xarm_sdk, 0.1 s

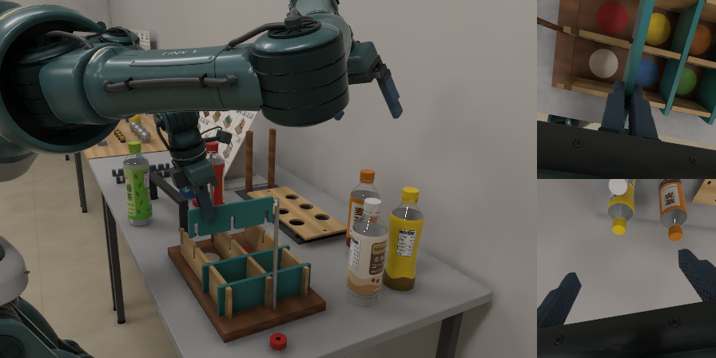R 503 -392 1117, 54 -19 -82, 5 98 -19, 110. L 348 -141 893, 24 -7 -97, -33 -94 -1, 7. Base. Camera -190 -791 1262, 70 63 -33, 67 -74 2
right.set_servo_cartesian([502.8, -391.7, 1117.1, -166.8, 32.9, -175.9])
right.set_gripper_position(850)
left.set_servo_cartesian([348.0, -141.0, 892.6, -179.4, -14.5, -19.6])
left.set_gripper_position(53)
base.move(0.0, 0.0, 0.0)

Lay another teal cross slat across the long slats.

right.set_servo_cartesian([502.7, -391.6, 1116.8, -166.8, 32.9, -175.9])
left.set_servo_cartesian([348.8, -140.3, 877.5, -179.7, -14.9, -19.5])
left.set_gripper_position(1)
base.move(-0.2, 0.0, 0.0)
